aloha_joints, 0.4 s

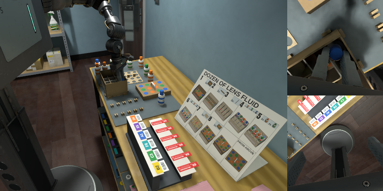R joints 151 -3 -146 91 -27 59 -172, 521 -82 562, 0 0 -100, 0 -100 0, 110. L joints 77 66 -119 117 -46 -26 -66, 375 408 105, 15 -4 -99, -31 -95 0, 21. Torso joints 888. Base. Camera 599 -632 730, -7 81 -58, 100 9 1
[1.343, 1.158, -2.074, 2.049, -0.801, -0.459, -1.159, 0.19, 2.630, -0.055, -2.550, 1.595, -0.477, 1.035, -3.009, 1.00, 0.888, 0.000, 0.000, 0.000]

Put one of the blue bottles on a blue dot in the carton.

[1.340, 1.154, -2.074, 2.044, -0.799, -0.459, -1.159, 0.32, 2.629, -0.055, -2.550, 1.594, -0.477, 1.036, -3.009, 1.00, 0.888, 0.000, 0.000, 0.000]
